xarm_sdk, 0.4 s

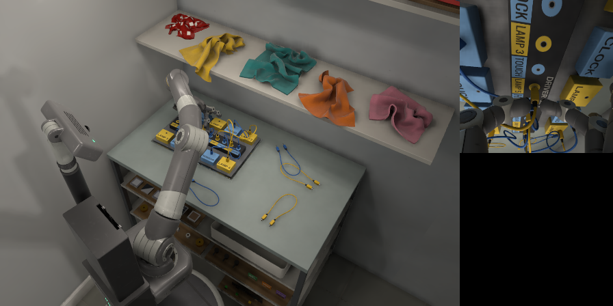R 603 359 69, 21 -35 -91, 93 37 7, 12, tips 0 -20 157, 30 114 166, 0 15 159, -30 99 174. Base. Camera -233 -691 1381, 46 48 -74, 73 -69 0
arm.set_servo_cartesian([603.4, 359.5, 69.3, 175.5, 23.7, 109.6])
arm.set_gripper_position(66)
arm.move_thumb(0.0, -19.8, 157.1)
arm.move_index(30.3, 114.0, 165.7)
arm.move_middle(0.0, 15.3, 159.5)
arm.move_ring(-30.3, 99.1, 174.3)
base.move(0.0, 0.0, 0.0)

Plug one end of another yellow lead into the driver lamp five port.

arm.set_servo_cartesian([603.3, 359.7, 71.9, 175.6, 21.8, 110.0])
arm.set_gripper_position(76)
arm.move_thumb(0.0, -20.0, 157.2)
arm.move_index(30.3, 122.7, 158.0)
arm.move_middle(0.0, 17.3, 159.5)
arm.move_ring(-30.3, 117.4, 163.3)
